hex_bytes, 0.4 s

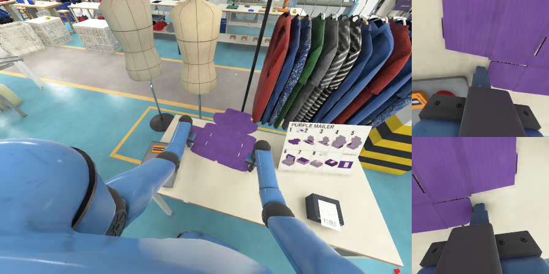R 272 821 421, -1 100 1, 91 1 -42, 0. L -111 821 596, 2 100 -1, 91 -2 -43, 0. Camera 833, 0 78 63, 100 0 0

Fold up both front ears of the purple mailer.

8017B27EF800800800FEB7F18417FD800800800FFF
